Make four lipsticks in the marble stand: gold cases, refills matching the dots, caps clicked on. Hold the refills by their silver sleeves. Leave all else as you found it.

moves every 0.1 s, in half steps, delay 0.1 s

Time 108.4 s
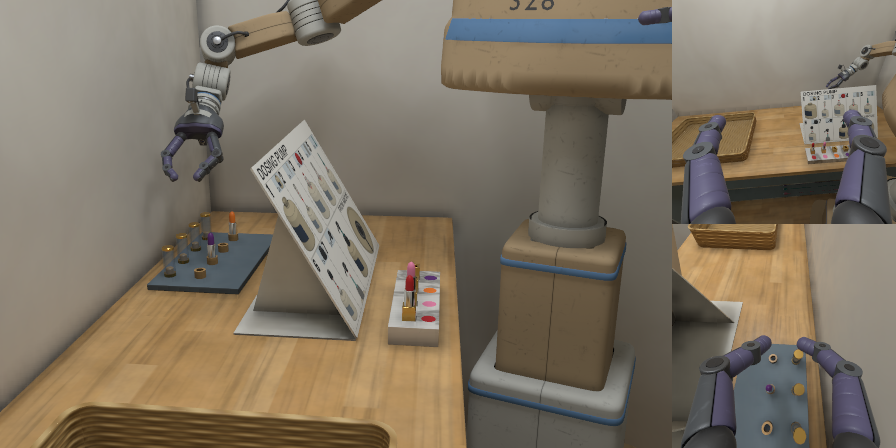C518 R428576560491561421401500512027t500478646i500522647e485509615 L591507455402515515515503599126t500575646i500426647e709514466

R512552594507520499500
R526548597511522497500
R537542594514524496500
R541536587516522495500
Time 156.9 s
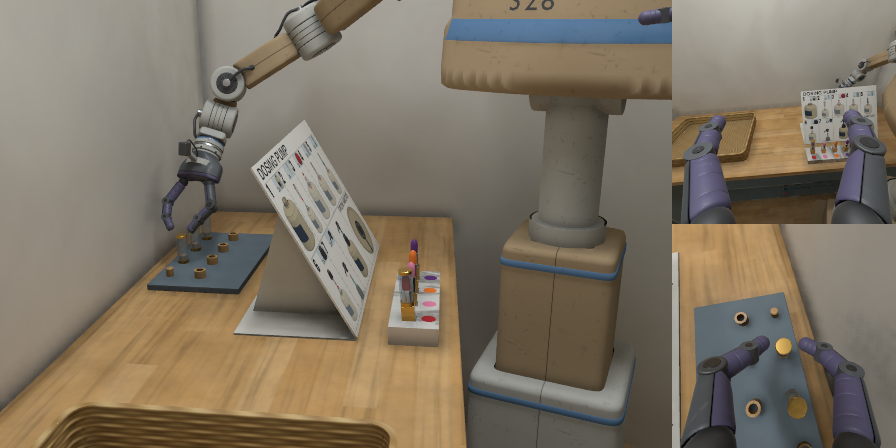C518 R422602568476575439407500537031t500476646i500524647e484515610 L591507455402515515515503599126t500575646i500426647e709514466

hold
hold
R502504501
R502512501
R502520501
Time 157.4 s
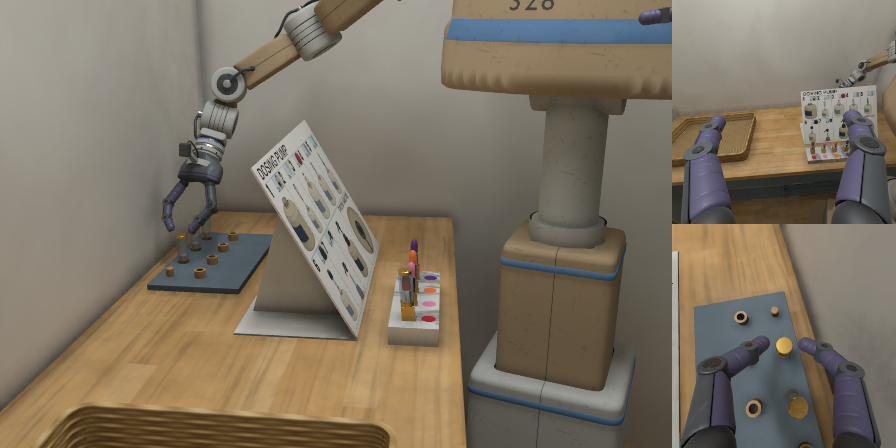C518 R422603568476576439407500537031t500476646i500524647e484516610 L591507455402515515515503599126t500575646i500426647e709514466

R502524501
R502520501
R503510502
R503504502
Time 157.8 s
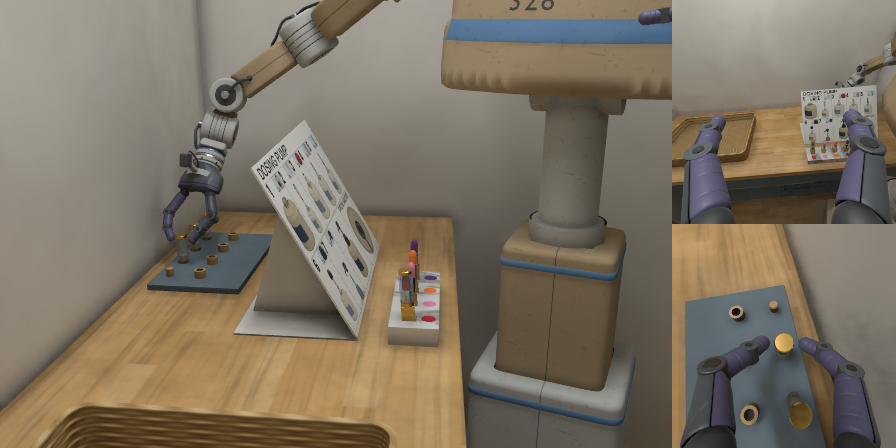C518 R422608568476575439407500537031t500476646i500524647e483518606 L591507455402515515515503599126t500575646i500426647e709514466

hold
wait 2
R503498502t500504501i500494500
R503500502
Rt500505500
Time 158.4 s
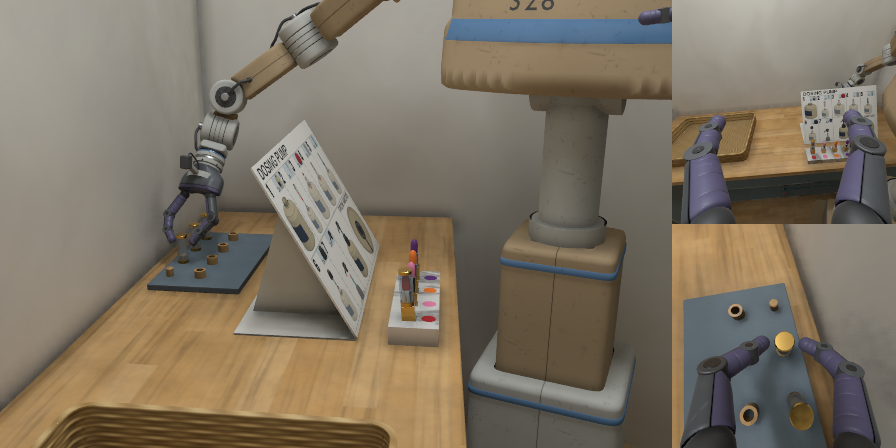C518 R422609568476576439407500537030t500477646i500523647e482519605 L591507455402515515515503599126t500575646i500426647e709514466

Rt500506500i500494500
Rt500506500i500494500
Rt500506500i500494500
Rt500504498i500494497
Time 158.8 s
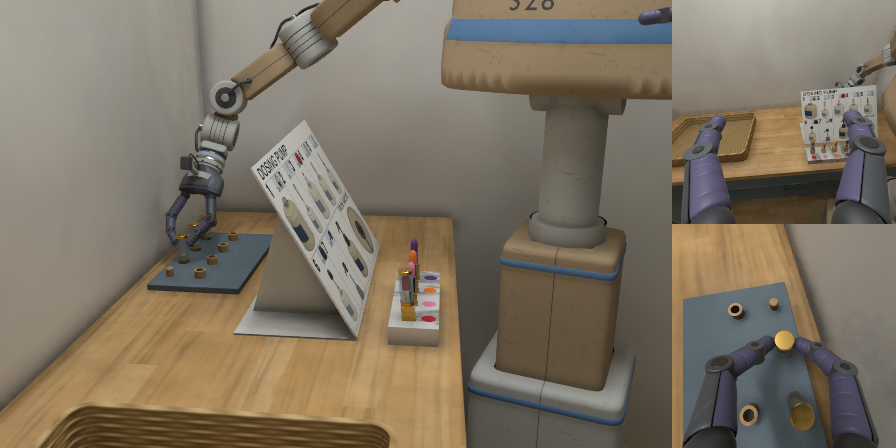C518 R422609568476575439407500537018t500483647i500517647e482519605 L591507455402515515515503599126t500575646i500426647e709514466

R502496501t500509495i500485493
R502488501t500514493i500477489
R502476501t500515493
R504466500t500515494i500478490
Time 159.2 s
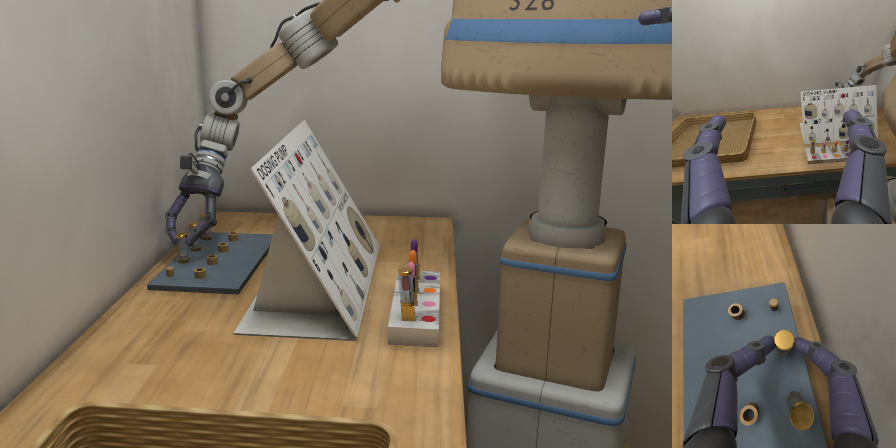C518 R422608568476576439407500537015t500484646i500516646e483519605 L591507455402515515515503599126t500575646i500426647e709514466

R505458496500498500500e510474531
R508446482496496503500e511472534
R511432465492494502500
R516426447488490505500
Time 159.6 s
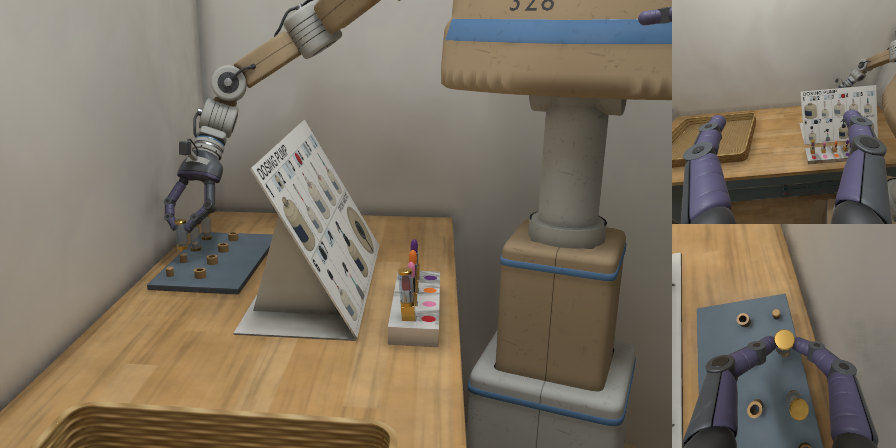C518 R422600566477575438406500535015t500484646i500515646e485514612 L591507455402515515515503599126t500575646i500426647e709514466

R521422429485486506500
R525424422482486504500
R525426422482486504500
R525424422481486505500
